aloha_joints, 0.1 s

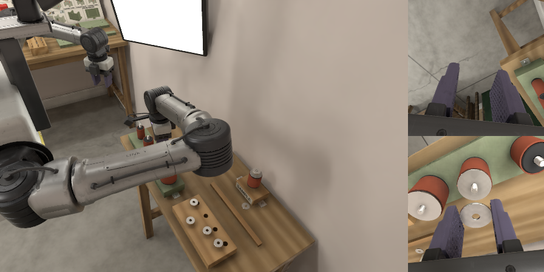R joints 99 20 -106 112 93 -75 -75, 426 -21 140, 0 0 -100, 25 97 0, 35. L joints 100 80 -99 135 92 -90 99, 351 350 190, 0 0 -100, 70 -72 0, 39. Torso joints 272. Base. Camera 131 -699 842, 42 61 -67, 85 -53 6
[1.749, 1.390, -1.722, 2.348, 1.609, -1.567, 1.730, 0.42, 1.725, 0.350, -1.855, 1.961, 1.623, -1.306, -1.309, 0.37, 0.272, 0.000, 0.000, 0.000]

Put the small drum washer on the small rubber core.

[1.749, 1.390, -1.722, 2.349, 1.610, -1.566, 1.730, 0.42, 1.712, 0.217, -1.839, 1.888, 1.633, -1.303, -1.248, 0.26, 0.272, 0.000, 0.000, 0.000]
